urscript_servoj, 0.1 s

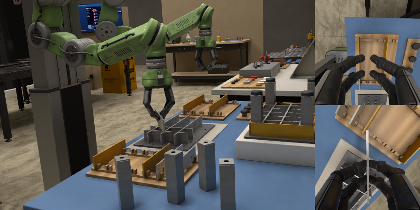R joints 3 -18 73 51 130 133 -89, 493 -222 124, 0 -1 -100, -80 -60 0, 0, tips 19 -6 145, 18 7 145, -18 7 145, -18 -6 145. L joints 33 -17 82 49 117 151 -96, 425 425 195, 0 0 -100, 100 0 0, 10, tips 19 13 147, 18 -13 146, -18 -12 146, -18 13 147. Torso joints 793. Base. Camera 988 -1152 385, -46 86 -21, 89 46 -7
servoj([0.0575, -0.3108, 1.2702, 0.8827, 2.2765, 2.3264, -1.5591]) # right
rq_move(255) # right
set_thumb([0.019, -0.006, 0.145]) # right
set_index([0.018, 0.007, 0.145]) # right
set_middle([-0.018, 0.007, 0.145]) # right
set_ring([-0.018, -0.006, 0.145]) # right
servoj([0.5826, -0.3038, 1.4381, 0.8517, 2.0497, 2.6299, -1.6713]) # left
rq_move(235) # left
set_thumb([0.019, 0.013, 0.147]) # left
set_index([0.018, -0.013, 0.146]) # left
set_middle([-0.018, -0.012, 0.146]) # left
set_ring([-0.018, 0.013, 0.147]) # left
set_torso([0.793])
set_base([0.000, 0.000, 0.0000])

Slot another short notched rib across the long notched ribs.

servoj([-0.0663, -0.3526, 1.3098, 0.8767, 2.2961, 2.3107, -1.7459]) # right
set_thumb([0.019, 0.025, 0.123]) # right
set_index([0.018, -0.034, 0.111]) # right
set_middle([-0.018, -0.035, 0.112]) # right
set_ring([-0.018, 0.035, 0.112]) # right
servoj([0.5837, -0.3045, 1.4379, 0.8530, 2.0511, 2.6296, -1.6716]) # left
set_thumb([0.019, 0.012, 0.146]) # left
set_index([0.018, -0.013, 0.147]) # left
set_ring([-0.018, 0.012, 0.147]) # left
